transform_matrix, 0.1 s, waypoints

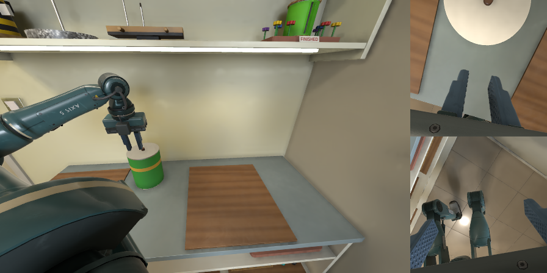R 361 -208 302, 0 0 -100, 0 -100 0, 110. L 251 526 259, 9 11 -99, 80 -61 0, 26. Base. Head 41 27. Camera 98 60 512, 67 58 -45, 66 -76 0
right matrix: 1.000 0.000 0.000 0.361 0.000 -1.000 0.000 -0.208 0.000 0.000 -1.000 0.302; gripper: 0.110
left matrix: 0.600 0.795 0.088 0.251 0.787 -0.607 0.112 0.526 0.142 0.002 -0.990 0.259; gripper: 0.026
base: 0.000 0.000 0.000
head: 0.714 0.471

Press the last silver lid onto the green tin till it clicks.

done
